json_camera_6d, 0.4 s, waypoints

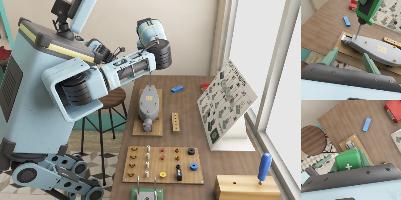R 2 -224 1386, 13 67 73, 93 17 -32, 42. L -107 -137 1427, 73 54 43, 14 49 -86, 75. Base. Camera 716, 0 -87 -49
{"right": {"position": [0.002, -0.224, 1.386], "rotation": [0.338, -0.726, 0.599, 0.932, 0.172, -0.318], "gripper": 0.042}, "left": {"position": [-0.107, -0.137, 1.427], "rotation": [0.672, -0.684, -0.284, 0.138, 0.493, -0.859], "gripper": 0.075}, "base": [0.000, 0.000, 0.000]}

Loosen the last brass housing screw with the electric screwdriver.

{"right": {"position": [0.003, -0.218, 1.391], "rotation": [0.335, -0.721, 0.606, 0.934, 0.172, -0.312], "gripper": 0.032}, "left": {"position": [-0.105, -0.138, 1.426], "rotation": [0.672, -0.684, -0.284, 0.138, 0.492, -0.859], "gripper": 0.075}, "base": [0.000, 0.000, 0.000]}
